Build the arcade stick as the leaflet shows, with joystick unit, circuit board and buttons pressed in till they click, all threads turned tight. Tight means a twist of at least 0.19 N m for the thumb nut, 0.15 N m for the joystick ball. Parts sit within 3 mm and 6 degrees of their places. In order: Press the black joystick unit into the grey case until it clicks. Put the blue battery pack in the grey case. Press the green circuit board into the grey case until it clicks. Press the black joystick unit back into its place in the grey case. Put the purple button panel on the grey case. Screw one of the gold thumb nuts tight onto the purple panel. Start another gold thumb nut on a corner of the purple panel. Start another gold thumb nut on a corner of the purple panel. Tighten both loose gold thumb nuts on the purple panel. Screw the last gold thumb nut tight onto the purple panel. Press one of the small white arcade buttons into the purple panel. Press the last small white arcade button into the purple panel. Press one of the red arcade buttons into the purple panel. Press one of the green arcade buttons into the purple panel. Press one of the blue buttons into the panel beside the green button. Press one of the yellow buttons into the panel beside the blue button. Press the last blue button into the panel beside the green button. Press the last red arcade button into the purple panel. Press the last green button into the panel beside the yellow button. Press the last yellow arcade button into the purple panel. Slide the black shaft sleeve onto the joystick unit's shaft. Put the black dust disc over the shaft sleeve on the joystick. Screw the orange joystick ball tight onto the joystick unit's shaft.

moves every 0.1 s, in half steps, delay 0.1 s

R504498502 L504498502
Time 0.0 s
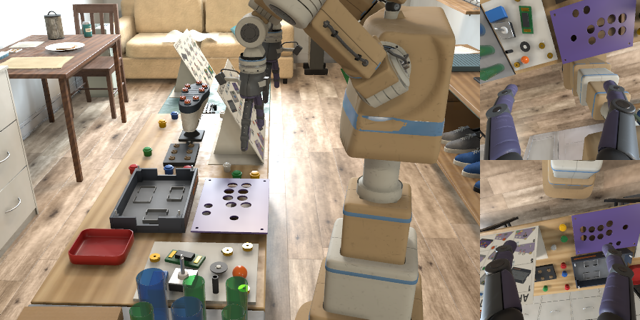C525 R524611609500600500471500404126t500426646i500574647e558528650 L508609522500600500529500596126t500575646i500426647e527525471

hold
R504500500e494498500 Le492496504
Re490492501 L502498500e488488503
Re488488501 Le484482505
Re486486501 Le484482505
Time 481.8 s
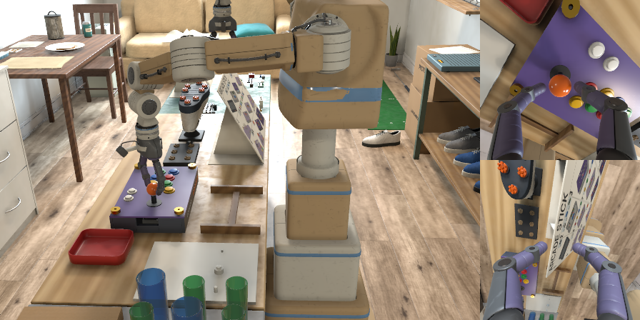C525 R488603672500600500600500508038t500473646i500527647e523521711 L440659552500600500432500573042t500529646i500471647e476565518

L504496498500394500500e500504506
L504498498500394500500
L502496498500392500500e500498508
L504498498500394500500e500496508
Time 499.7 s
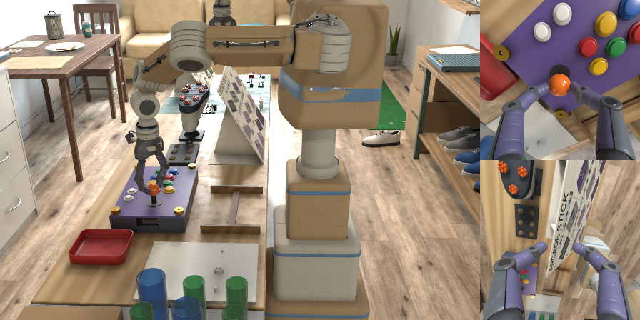C525 R488603672500600500600500509038t500473646i500527647e523521711 L441659551500600500560500580025t500520645i500479646e476558521

L504496500
L504500500
hold
L504500498
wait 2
Lt500484494i500525490
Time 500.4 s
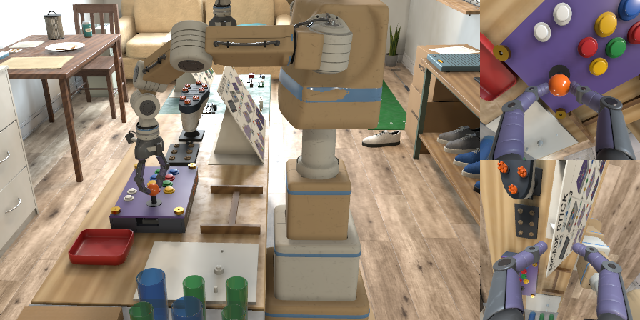C525 R488603672500600500600500509038t500473646i500527647e523521711 L441659551500600500560500580025t500520645i500478646e476558521

Lt500501500i500501500
Lt500502500i500498500
Lt500504500i500497500
Lt500508500i500493500
L502500498t500509501i500493500
Lt500506501i500494500
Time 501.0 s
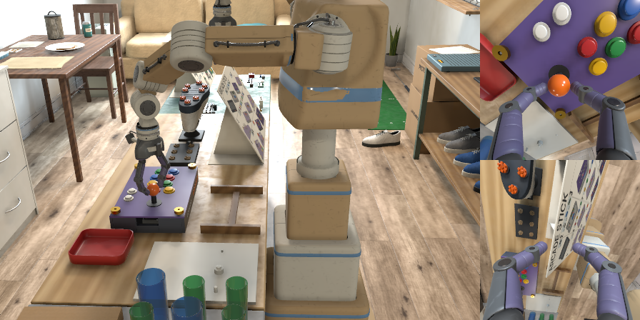C525 R488603672500600500600500508038t500473646i500527647e523521711 L441659552500600500560500580035t500525645i500474646e476558521

Li500498500
hold
hold
L502480498
L502464498
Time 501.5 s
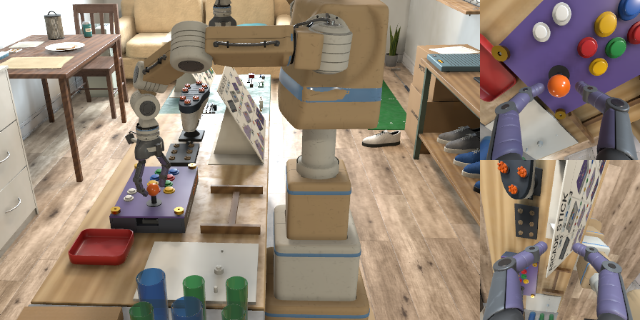C525 R488603672500600500600500509038t500473646i500527647e523521711 L441659552500600500560500580046t500531646i500469646e476558521

L504456498
L504458496
L502472496
L502488498
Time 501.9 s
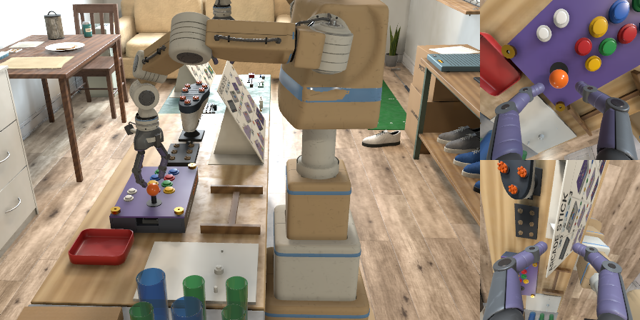C525 R488603672500600500600500509038t500473646i500527647e523521711 L441652552500600500560500580046t500531646i500469646e476553519

hold
hold
L517496485500494500500t500507500i500493500
L532496470500488500500
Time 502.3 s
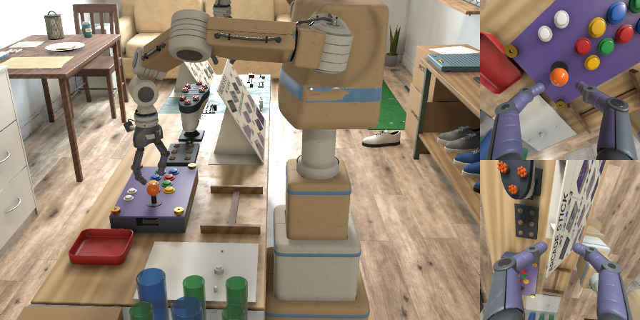C525 R488603672500600500600500508038t500473646i500527647e523521711 L441651552500600500560500580046t500531646i500469646e477552520

L543494456500482500500t500506500
L551494449500478500500
L562492439500472500500
L568492434502470500500
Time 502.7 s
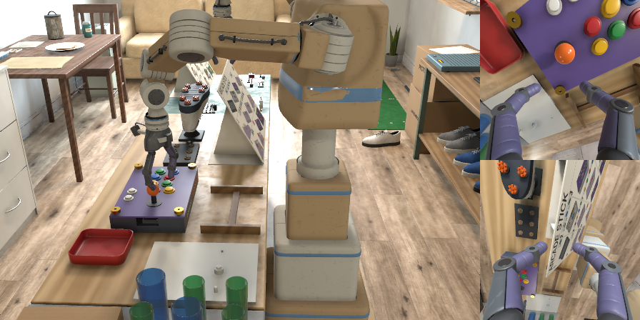C525 R488603672500600500600500509038t500473646i500527647e523521711 L450650543500600500548500588059t500538646i500462646e478550508

L572490428500468500500
L576492426500466498500
L578492424500464498500
L574492426500466498500
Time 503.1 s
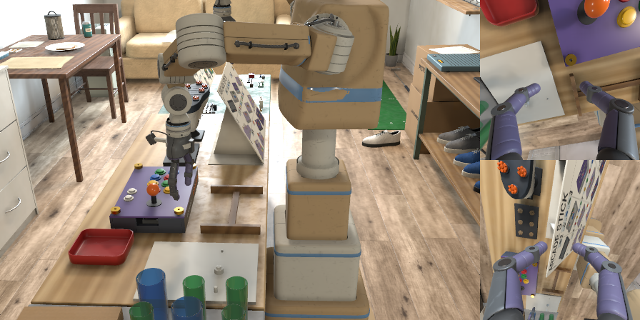C525 R488603672500600500600500508038t500473646i500527647e523521711 L465648528499600500525500597060t500538646i500462646e484549489

L574492426500466498500
L574492428500466498500e559514423
L572492432500468498500
L566492436498472498500
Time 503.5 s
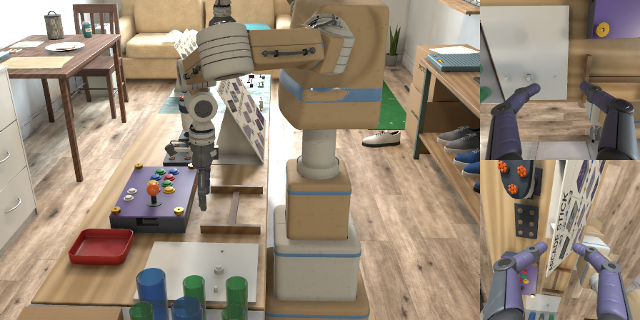C525 R488603672500600500600500508038t500473646i500527647e523521711 L480647513499600501501499600060t500538646i500462646e495550471

L557492445498476498500
L547494457498478498500
L538494466500482500500
L530496474500488500500
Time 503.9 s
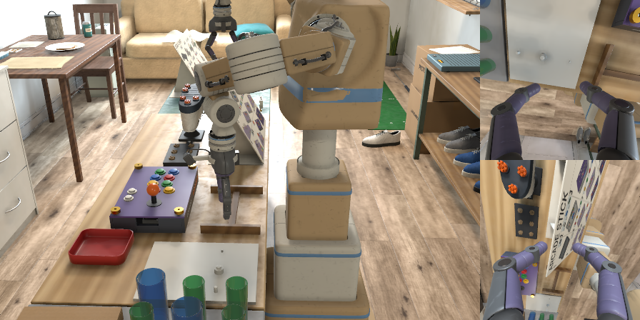C525 R488603672500600500600500508038t500473646i500527647e523521711 L492646501500600501482499598060t500538646i500462646e511553457

L517496485
hold
hold
hold
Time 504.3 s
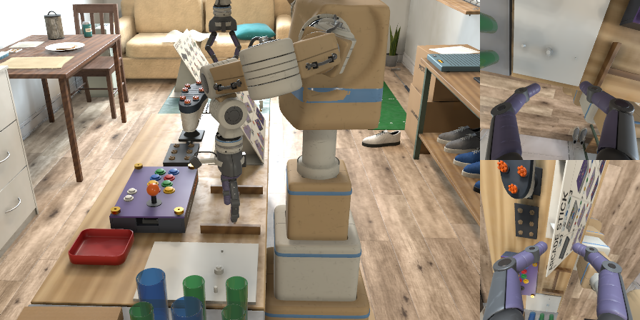C525 R488603671500600500600500508038t500473646i500527647e523521711 L494646499500600501480499598060t500538646i500462646e514553455

hold
L504498500
hold
L502498502
L502498502
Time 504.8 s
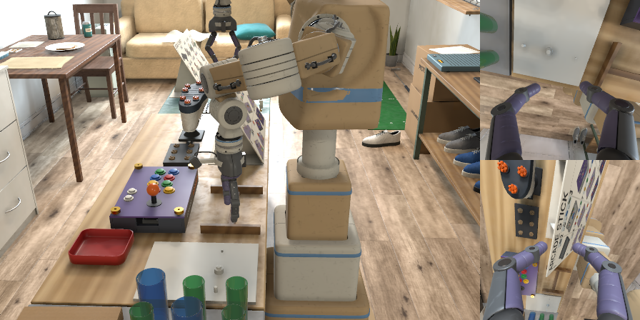C525 R488603671500600500600500509038t500473646i500527647e523521711 L494646499500600500480500598060t500538646i500462646e514553455

hold
hold
hold
hold
